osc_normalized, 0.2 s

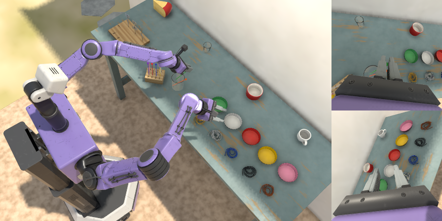R 675 -308 256, 66 -39 -65, -72 -57 -39, 40. L 735 16 205, 64 -11 -76, -11 -99 4, 10. Camera 120 -680 1504, 26 38 -89, 82 -57 -1

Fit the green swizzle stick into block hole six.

[0.000, 0.000, 0.000, 0.000, 0.000, 0.000, 0.15, -0.032, 0.050, 0.200, -0.096, -0.051, -0.042, 1.00]
